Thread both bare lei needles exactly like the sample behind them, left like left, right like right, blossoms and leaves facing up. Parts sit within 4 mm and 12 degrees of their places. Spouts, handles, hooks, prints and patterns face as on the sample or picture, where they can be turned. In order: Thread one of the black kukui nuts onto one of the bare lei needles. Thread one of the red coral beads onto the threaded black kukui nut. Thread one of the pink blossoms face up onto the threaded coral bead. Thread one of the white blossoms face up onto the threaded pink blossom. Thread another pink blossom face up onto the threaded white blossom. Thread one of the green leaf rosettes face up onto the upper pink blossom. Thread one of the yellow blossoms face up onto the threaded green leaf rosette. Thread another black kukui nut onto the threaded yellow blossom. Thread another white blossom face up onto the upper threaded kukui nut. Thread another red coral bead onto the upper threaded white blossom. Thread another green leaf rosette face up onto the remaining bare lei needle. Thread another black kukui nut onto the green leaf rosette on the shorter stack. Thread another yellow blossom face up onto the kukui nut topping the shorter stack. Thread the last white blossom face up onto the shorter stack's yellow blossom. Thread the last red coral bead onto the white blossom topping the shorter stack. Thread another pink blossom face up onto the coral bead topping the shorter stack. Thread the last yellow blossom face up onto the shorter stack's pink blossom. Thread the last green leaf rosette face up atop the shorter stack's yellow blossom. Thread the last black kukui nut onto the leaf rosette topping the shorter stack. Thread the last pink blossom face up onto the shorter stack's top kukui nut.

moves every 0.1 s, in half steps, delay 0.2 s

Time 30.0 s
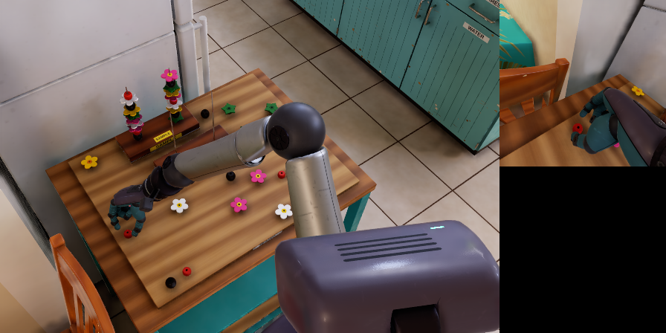C554 R433775404485593466406497534015t515526625i515568626m506544574r490540566l479539559e526667393

Rt499505500i500494500
Rt500505500i501494500
Rt500502499i500497499
Rt501506498i501493498m500500499r500500499l500500499
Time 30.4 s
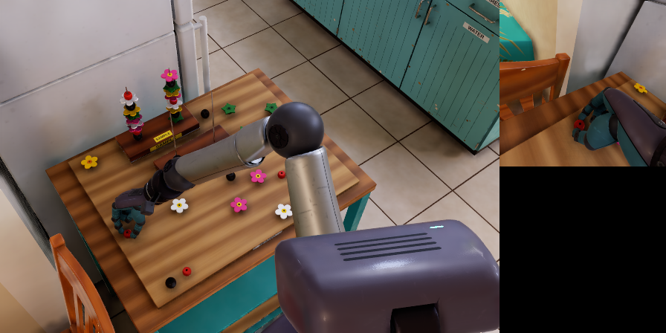C554 R433778404484593466406497534007t515531625i515562626m506544574r490540566l479539559e526668394

Rt501509497i501491497m500500497r500500497l500500497
R505494504500502500500l501500497
R506484510500506500500t501510497i502491497m500500497r500500497
R508468521500512500500m500500497r500500497l501501498
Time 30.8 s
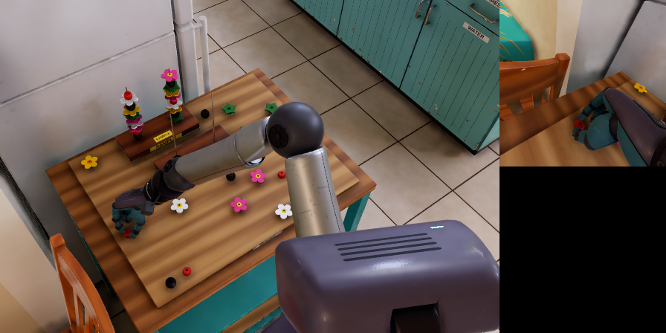C554 R433778404484593466406497534006t515532624i516560626m506544572r490540564l479539557e526668394

R513452532501516502500t501509498m500500497l500500498
R519432547501524502500m500500497r500500497l500500498
R525420560500530500500m500500497l500500498
R530410571500536500500i500491497m500500497r500501497l500501498
